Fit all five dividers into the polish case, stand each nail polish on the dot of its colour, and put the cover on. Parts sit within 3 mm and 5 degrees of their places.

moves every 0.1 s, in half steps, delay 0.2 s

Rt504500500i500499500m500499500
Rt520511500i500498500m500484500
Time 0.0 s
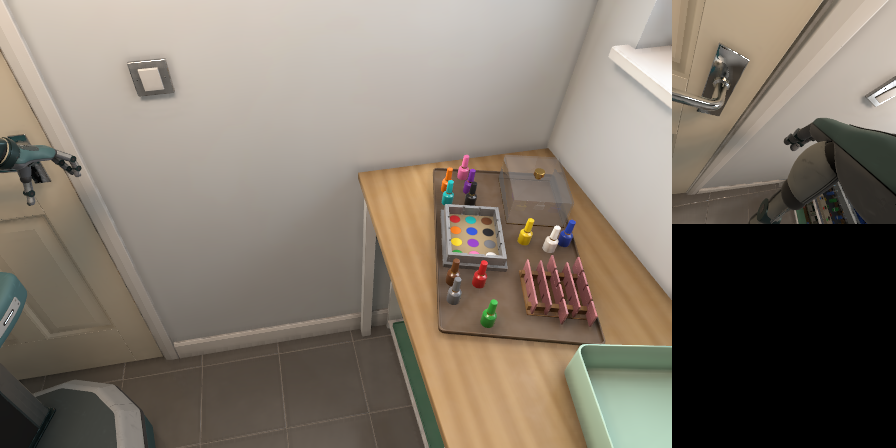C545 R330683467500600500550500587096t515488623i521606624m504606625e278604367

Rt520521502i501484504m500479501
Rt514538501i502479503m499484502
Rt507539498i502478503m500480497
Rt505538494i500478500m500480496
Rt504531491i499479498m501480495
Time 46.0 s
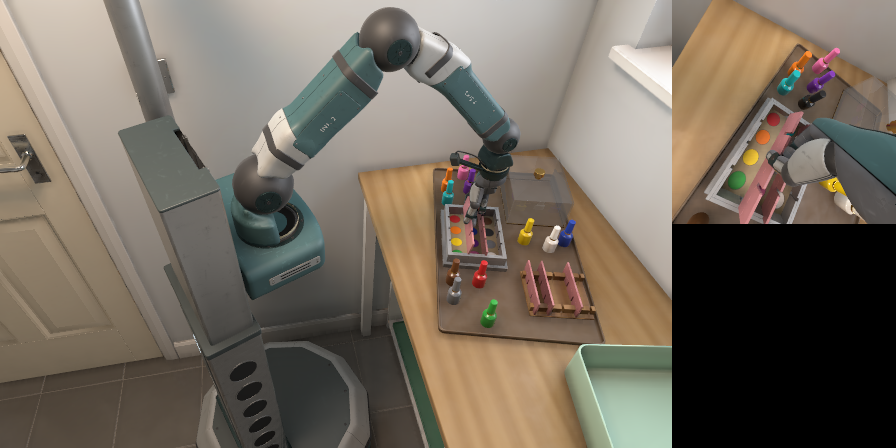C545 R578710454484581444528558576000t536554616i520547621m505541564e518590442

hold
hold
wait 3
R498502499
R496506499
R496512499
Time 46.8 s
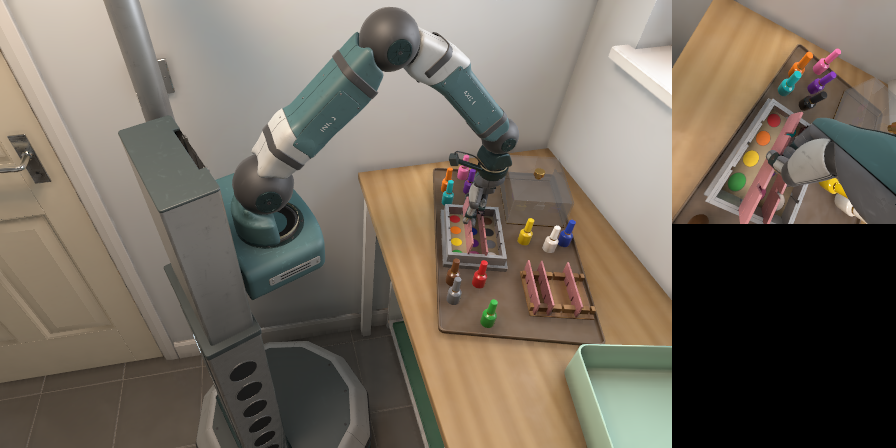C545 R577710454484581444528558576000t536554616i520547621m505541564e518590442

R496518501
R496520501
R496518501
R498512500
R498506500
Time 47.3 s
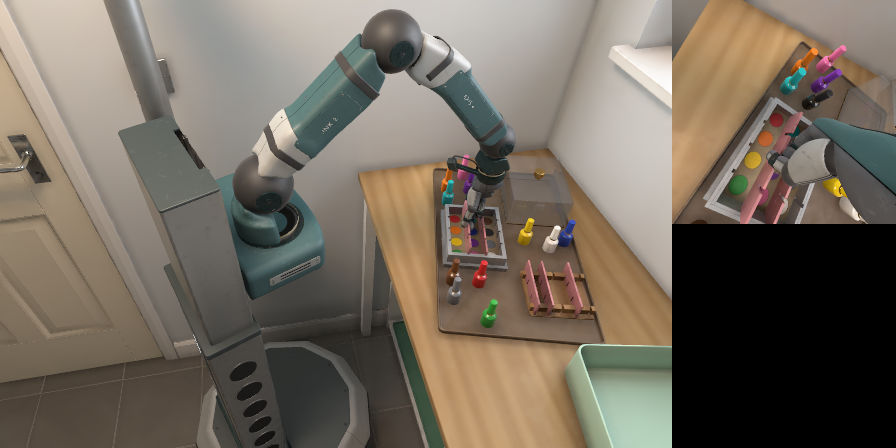C545 R576714454484581444528558576000t536554616i520547621m505541564e520592443

hold
hold
Rt501499500
hold
Rt501499500
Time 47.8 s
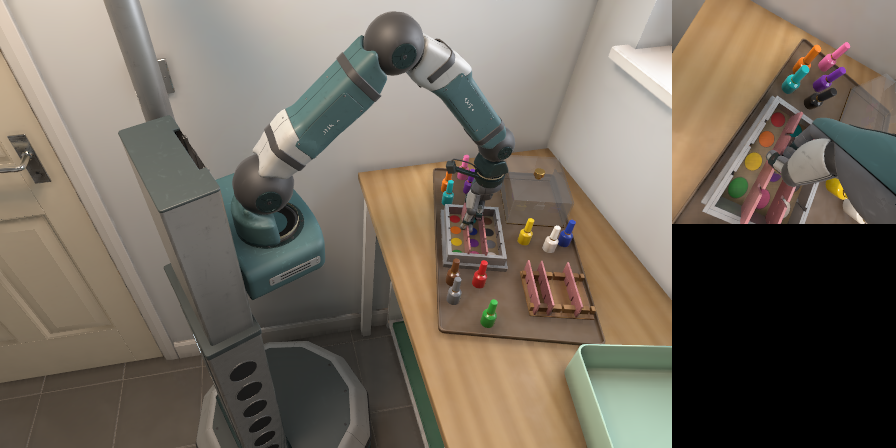C545 R576715454484581444528558576000t536554616i520547621m505541564e520592443

Rt501500500
Rt501500500
hold
Rt501500499
hold
Rt505500498
R498500500500498500500
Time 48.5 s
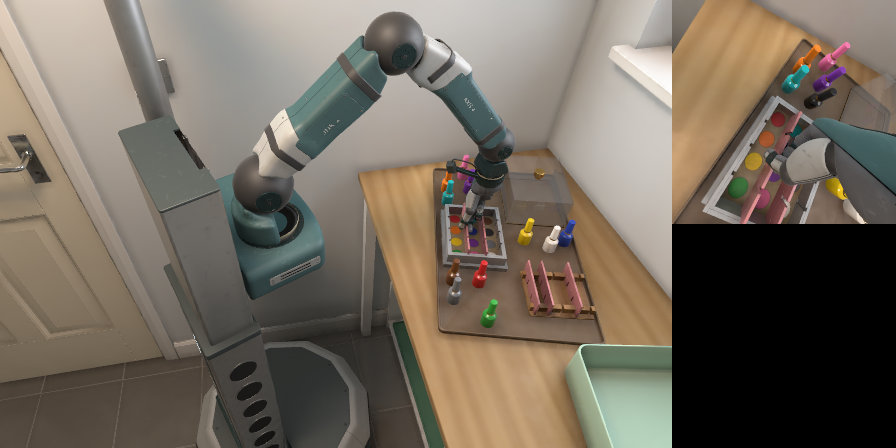C545 R576715454484581444528558576000t540553615i520547621m505541564e520592443

Rt505500498
Rt504500499
R500498500t507500498
R501482498
R506464492500498498500
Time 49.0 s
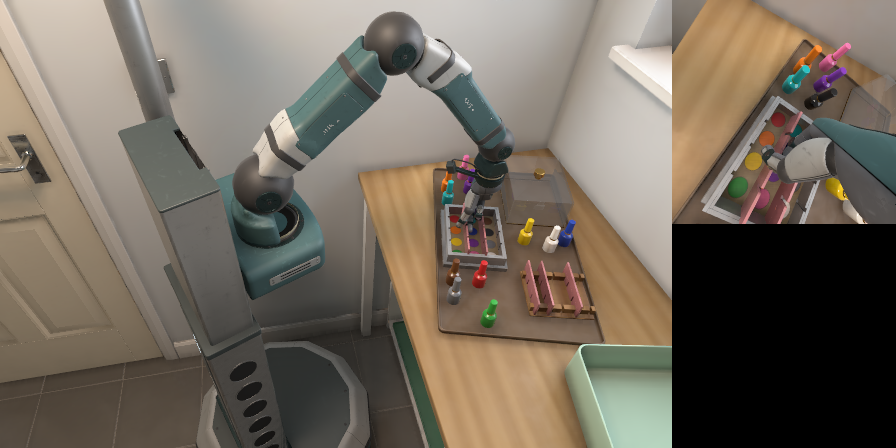C545 R576715454485581444527558577000t548553613i520547621m505541564e520592443

R527462468501496496500
R551472442500496494500
R567482423
R570490417499502496500
R569496415499504496500
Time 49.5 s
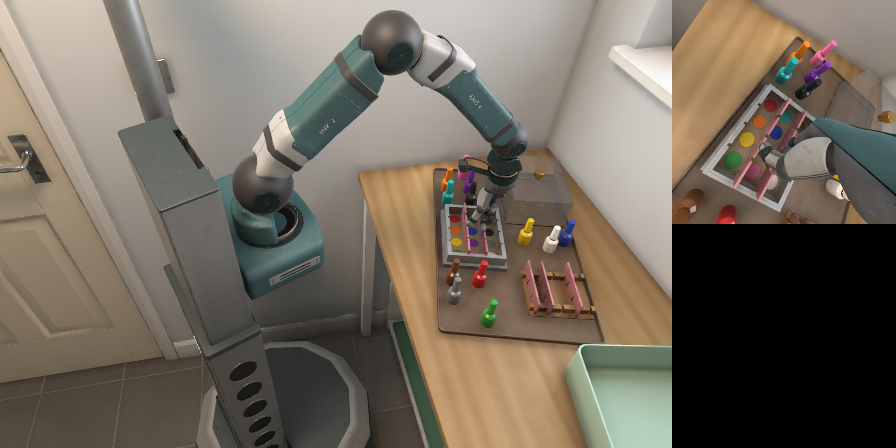C545 R586708444489582444528557577000t552553612i520548621m505541564e520591437

R569498415499506494500
R570502417499504494500
R568506417499502494500
R565512422499498494500
R557516432499494494500
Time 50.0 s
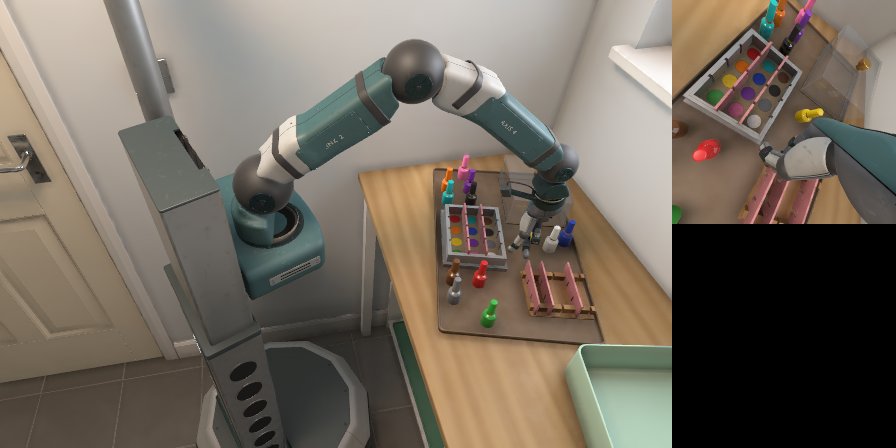C545 R604708422489582443533557576000t552553612i520548621m505541564e529600427

R538516455497492497500
R517514477499492496500
R504510493
R501504498500498498500
R502502500
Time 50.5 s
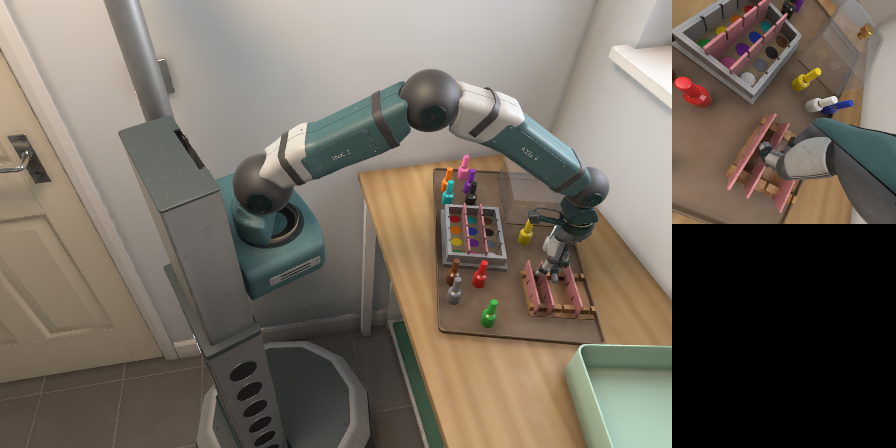C545 R613711411495581442531557576000t552553612i520548621m505541564e534607423

hold
hold
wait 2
Rt493502503i500499500
hold
hold
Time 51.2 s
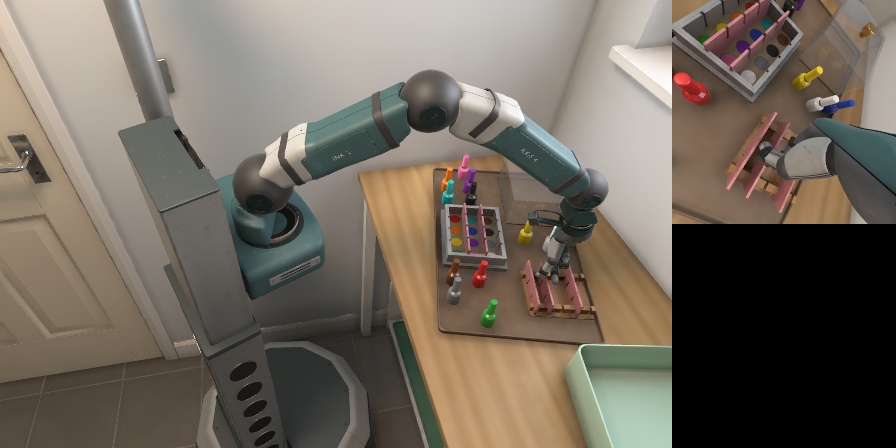C545 R613712411495581442530557576000t550553613i520548621m505541564e534607423

hold
hold
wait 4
R500514498500498500500
R500526498
R500528500500498500500
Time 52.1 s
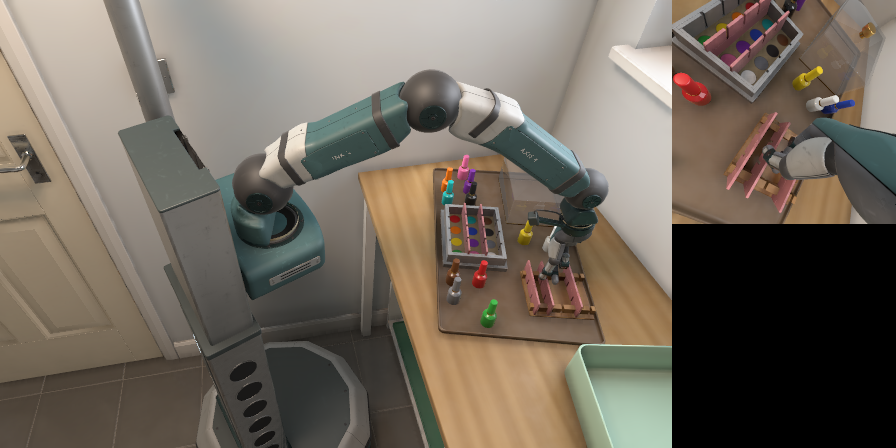C545 R613712411496581441530557576000t545555615i520547621m505541564e534608423

R500520500
R498510500
R498504500
hold
hold
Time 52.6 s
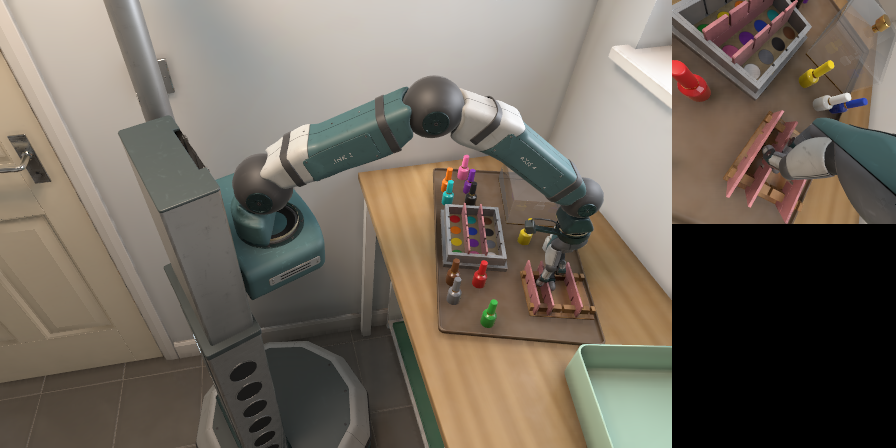C545 R613717411496581441529557577000t545555615i520547621m505541564e535610422

Rt490500502
hold
Rt489500501
Rt489498502
Rt489496502i501500499
Rt489496502i501501500
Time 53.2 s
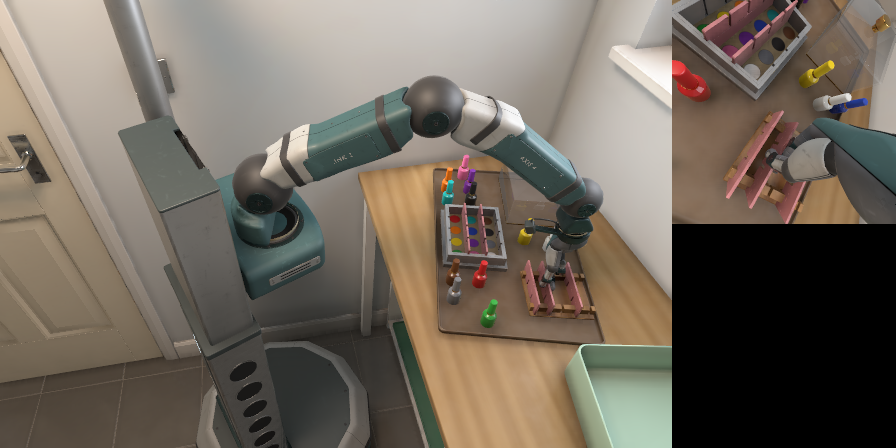C545 R613717411496581441529557577000t537554616i520547622m505541564e535610423

Rt489498502i501502500
hold
Rt492500502i501503501
hold
hold
